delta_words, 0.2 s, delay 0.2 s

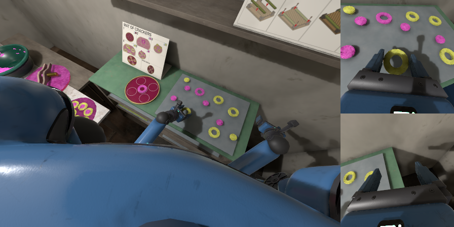R 550 612 222, 52 59 62, 77 0 -64, 94. L 107 703 344, 65 58 49, 60 0 -80, 69. Camera 772, 0 91 42, 100 0 0

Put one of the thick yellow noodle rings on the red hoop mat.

R right 0 L left 119 up 4 away 39 ccw 19 close 1
